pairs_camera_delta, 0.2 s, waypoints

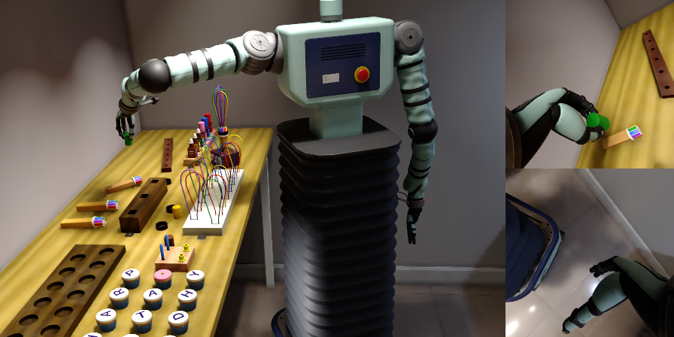R 591 254 2045, -3 91 -40, 15 40 90, 81, tips 13 -10 103, 18 89 104, 3 90 105. L -428 -111 1893, 6 93 37, 74 20 -64, 19, tips 13 -22 105, 21 -54 105, 6 -54 105. Base. Camera 1588, -6 -93 -37

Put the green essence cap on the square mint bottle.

R: position x=-1 y=+0 z=-4 rotation rx=+0.4 ry=+0.0 rz=-0.1 thumb thumb_x=+0 thumb_y=+0 thumb_z=+0 index index_x=+0 index_y=+0 index_z=+0 middle middle_x=+0 middle_y=+0 middle_z=+0 | L: position x=-1 y=+2 z=-7 rotation rx=+0.6 ry=+0.0 rz=+0.0 grip=-16 thumb thumb_x=+1 thumb_y=-9 thumb_z=-2 index index_x=-1 index_y=+6 index_z=-2 middle middle_x=+0 middle_y=+4 middle_z=-2 | base forward=+8 left=-1 turn_left=-0.9
